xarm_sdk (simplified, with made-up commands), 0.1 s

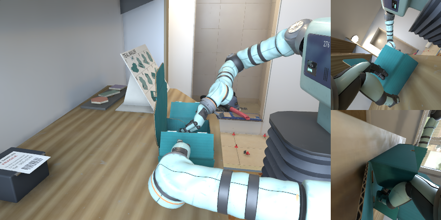R 476 -65 24, 78 -6 -62, 4 100 -4, 0, tips 13 30 103, 18 40 104, 4 40 103. L 474 219 64, 14 -59 -79, 11 81 -58, 52, tips 12 -7 104, 18 -71 105, 3 -72 105. Base. Camera 446 764 416, 11 -93 -35, -99 -12 0
right.set_servo_cartesian([476.3, -65.1, 24.1, -176.1, 51.5, -179.5])
right.set_gripper_position(0)
right.move_thumb(13.1, 29.9, 103.4)
right.move_index(17.6, 39.7, 104.4)
right.move_middle(4.0, 39.7, 103.0)
left.set_servo_cartesian([473.8, 219.0, 64.2, -143.6, 10.3, 179.9])
left.set_gripper_position(543)
left.move_thumb(12.5, -7.2, 104.3)
left.move_index(17.6, -71.2, 105.2)
left.move_middle(3.4, -71.5, 104.9)
base.move(0.0, 0.0, 0.0)

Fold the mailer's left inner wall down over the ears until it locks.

right.set_servo_cartesian([476.2, -65.4, 21.2, -176.2, 52.3, -179.5])
right.set_gripper_position(3)
right.move_thumb(15.4, 55.1, 91.4)
right.move_index(15.4, 21.1, 93.7)
right.move_middle(4.3, 34.8, 100.6)
left.set_servo_cartesian([475.1, 194.8, 69.8, -136.0, 12.2, 179.9])
left.set_gripper_position(548)
left.move_thumb(13.0, -7.7, 104.6)
left.move_index(17.7, -71.4, 105.0)
left.move_middle(3.4, -71.9, 104.9)
base.move(0.0, 0.1, 0.0)
